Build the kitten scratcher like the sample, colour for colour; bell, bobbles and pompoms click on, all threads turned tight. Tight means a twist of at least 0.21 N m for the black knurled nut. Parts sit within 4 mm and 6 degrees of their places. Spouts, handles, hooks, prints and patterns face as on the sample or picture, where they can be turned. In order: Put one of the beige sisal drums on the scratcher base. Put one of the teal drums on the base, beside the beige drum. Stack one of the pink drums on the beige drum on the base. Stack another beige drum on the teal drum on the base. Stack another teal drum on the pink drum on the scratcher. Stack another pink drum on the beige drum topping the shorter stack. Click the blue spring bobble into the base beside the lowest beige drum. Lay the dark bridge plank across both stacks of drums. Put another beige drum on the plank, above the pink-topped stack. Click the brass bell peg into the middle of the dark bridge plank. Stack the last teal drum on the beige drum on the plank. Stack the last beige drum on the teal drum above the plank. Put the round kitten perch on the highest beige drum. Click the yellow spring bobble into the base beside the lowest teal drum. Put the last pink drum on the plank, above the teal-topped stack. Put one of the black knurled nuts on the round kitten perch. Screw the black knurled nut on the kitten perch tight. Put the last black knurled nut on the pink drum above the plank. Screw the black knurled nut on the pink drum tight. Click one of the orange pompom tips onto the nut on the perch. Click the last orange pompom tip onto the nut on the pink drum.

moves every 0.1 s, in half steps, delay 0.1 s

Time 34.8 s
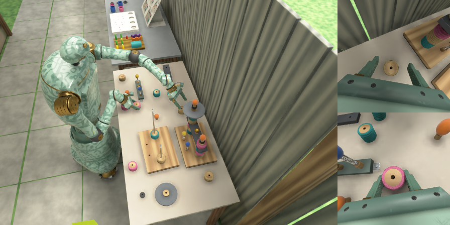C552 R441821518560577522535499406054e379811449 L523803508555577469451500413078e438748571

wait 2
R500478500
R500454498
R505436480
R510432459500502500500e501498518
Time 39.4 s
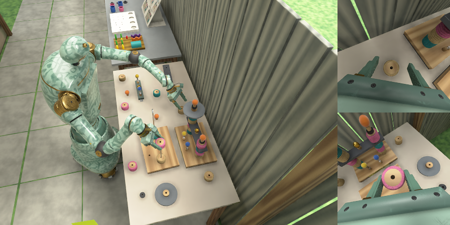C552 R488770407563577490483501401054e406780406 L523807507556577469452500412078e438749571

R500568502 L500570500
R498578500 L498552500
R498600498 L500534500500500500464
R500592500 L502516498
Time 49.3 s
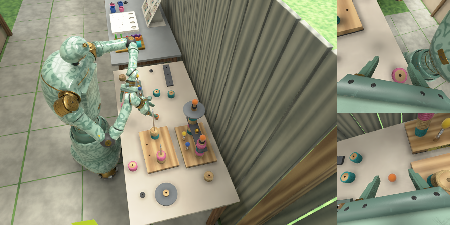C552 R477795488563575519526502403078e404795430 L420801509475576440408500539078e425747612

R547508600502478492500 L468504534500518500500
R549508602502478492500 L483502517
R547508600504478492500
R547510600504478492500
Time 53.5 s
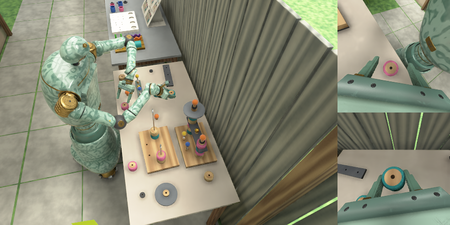C552 R506793522566565538550500413054e421780453 L415802516468576443412500548078e421747617

R501440404500518500500e503492446
R501438402500520500500
R499438402500520500500
R499438402500520500500
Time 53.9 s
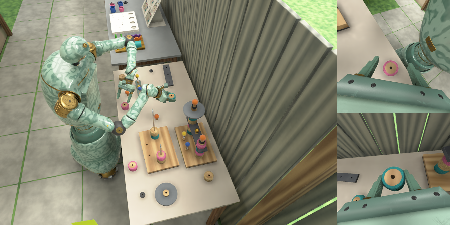C552 R506780501571564529538501407054e422779442 L415802516469576443412500548078e421747617

R499438402498520500500
R499440402498520500500
R499440404500520500500
R499440404500520500500
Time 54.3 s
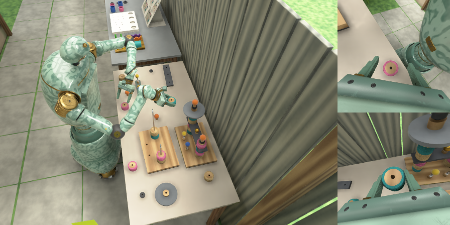C552 R506768481574564519525500403054e422776433 L415802516468576443412500548078e421747617

R499438400500520502500
R497440402500518502500
R495448402500518500500
R491460402500518500500
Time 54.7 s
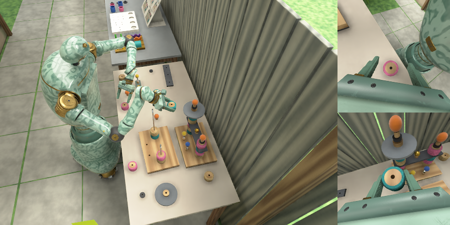C552 R505755461576565509511501401054e423771426 L415802516469576443412500548078e421747617

R483472399500518500500
R477486401500516500500
R471502399500516500500
R466512398500516500500
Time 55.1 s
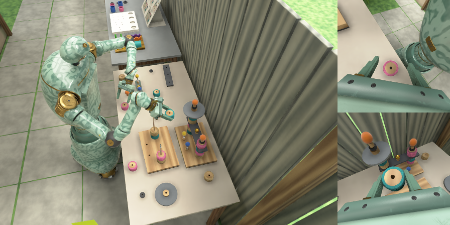C552 R502750440577564500499501400054e420769416 L415802516469576443412500548078e421747617

R462520396498514500500
R462522396498514500500
R460524396500514500500
R463526406500512502500
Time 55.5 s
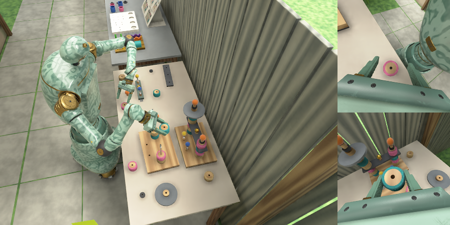C552 R494754418576564492489501401054e410772403 L415802515469576443412500548078e421747617

R474528433500510502500
R488526467
R495516488
hold
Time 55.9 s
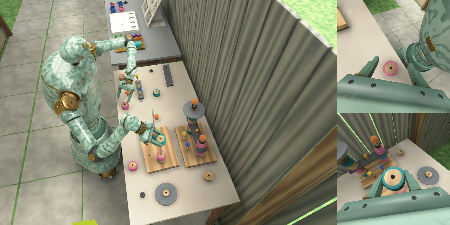C552 R490760406575565488483501401054e400775396 L415802516469576443412500548078e421747617

hold
hold
R498514504500500498500
R498530506
R498534504
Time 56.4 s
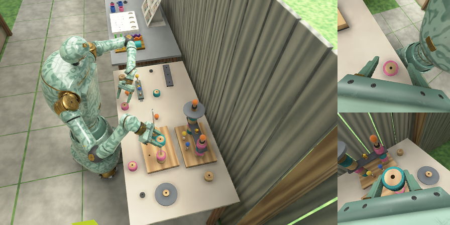C552 R490761406576564488483501401054e399776396 L415802516469576443412500548078e421747617

R498528502
R498518502
R498512500
hold
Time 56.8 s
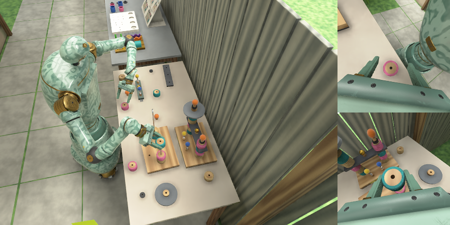C552 R490768406576564487483500401054e396779396 L415802515469576443412500548078e421747617

hold
hold
R498510500 L500532500
R498526500 L500564500
